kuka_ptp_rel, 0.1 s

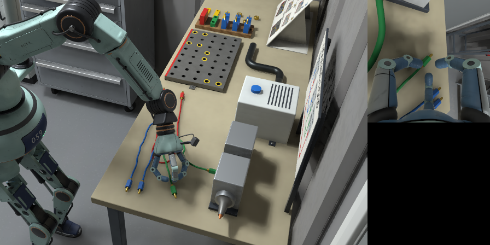R joints -6 47 92 104 -41 8, 624 -92 38, 37 -59 -72, -56 -76 34, 29, tips 0 -22 133, 19 11 132, -20 11 132. Torso joints 297. Base. Camera 839 -857 1053, -18 70 -69, 96 28 4

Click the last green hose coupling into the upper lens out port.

PTP_REL {A1 0.34, A2 0.85, A3 -0.64, A4 -0.46, A5 0.25, A6 0.26}
GRIP(29.0)
